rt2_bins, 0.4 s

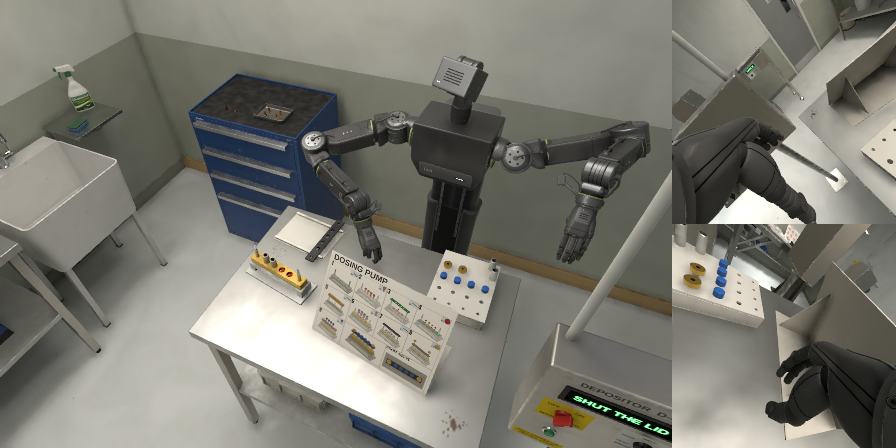R 453 -118 1034, -1 -1 -100, 60 80 -2, 31, tips 13 17 104, 20 62 105, 5 61 105, -8 34 55, -18 33 50. L 391 413 1303, 0 0 -100, -100 0 0, 81, tips 13 10 103, 18 -89 104, 3 -90 105, -11 -90 102, -24 -88 86. Base. Camera 1322 306 2197, -58 -38 -72, -50 87 -5

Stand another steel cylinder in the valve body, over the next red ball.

0 93 196 129 127 128 150 157 128 128 128 128 128 128 128 128 128 128 128 128 128 128 128 128 128 128 128 128 128 0 128 128 128 128 128 128 128 128 128 128 128 128 128 128 128 128 128 128
